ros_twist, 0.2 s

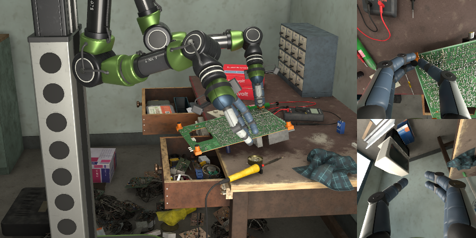R 405 -465 225, 55 -15 -82, 26 96 0, 34, tips 0 -26 145, 12 25 146, -12 25 146. L 570 164 98, 19 7 -98, -15 -98 -10, 3, tips 0 10 144, 12 -10 146, -12 -9 146. Base. Camera 198 -1480 637, 4 94 -34, 100 -4 -1

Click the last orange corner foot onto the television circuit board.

right_twist: {linear: {x: 0.000, y: 0.000, z: 0.000}, angular: {x: 0.00, y: 0.00, z: 0.00}}
right_gripper: {position: 0.034}
right_thumb: {thumb_x: 0.000, thumb_y: 0.000, thumb_z: 0.000}
right_index: {index_x: 0.000, index_y: 0.000, index_z: 0.000}
right_middle: {middle_x: 0.000, middle_y: 0.000, middle_z: 0.000}
left_twist: {linear: {x: 0.000, y: 0.000, z: 0.000}, angular: {x: 0.00, y: 0.00, z: 0.00}}
left_gripper: {position: 0.019}
left_thumb: {thumb_x: 0.000, thumb_y: 0.057, thumb_z: 0.014}
left_index: {index_x: 0.000, index_y: -0.050, index_z: 0.008}
left_middle: {middle_x: 0.000, middle_y: -0.053, middle_z: 0.009}
cmd_vel: {linear: {x: 0.000, y: 0.000}, angular: {z: 0.00}}
